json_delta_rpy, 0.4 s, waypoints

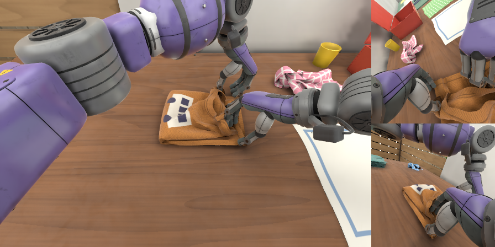R 460 -114 36, 0 34 -94, 82 53 19, 35, tips 15 22 124, 21 71 126, 4 71 125, -12 71 121. L 607 -121 37, 0 31 -95, -18 93 31, 35, tips 15 -22 124, 21 -72 125, 4 -71 125, -12 -72 121. Base. Head 0 49. Camera 209 0 349, 66 0 -75, 0 -100 0

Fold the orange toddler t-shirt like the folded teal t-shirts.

{"right": {"position": {"x": -1.2, "y": -4.4, "z": 2.5}, "rotation": {"roll": 0.0, "pitch": 0.2, "yaw": -0.8}, "grip": 0.35, "thumb": {"thumb_x": -0.1, "thumb_y": 0.2, "thumb_z": 0.0}, "index": {"index_x": 0.0, "index_y": -0.1, "index_z": 0.0}, "middle": {"middle_x": 0.0, "middle_y": 0.2, "middle_z": 0.1}, "ring": {"ring_x": 0.0, "ring_y": 0.0, "ring_z": -0.2}}, "left": {"position": {"x": 0.0, "y": -3.6, "z": 0.9}, "rotation": {"roll": -1.2, "pitch": 0.0, "yaw": 0.0}, "grip": 0.29, "thumb": {"thumb_x": 0.9, "thumb_y": -8.1, "thumb_z": -0.5}, "index": {"index_x": 0.0, "index_y": 3.0, "index_z": 0.0}, "middle": {"middle_x": 0.0, "middle_y": 1.5, "middle_z": 0.0}, "ring": {"ring_x": 0.0, "ring_y": 5.0, "ring_z": 0.0}}, "base": {"forward": 0.0, "left": 0.1, "turn_left": 0.0}}
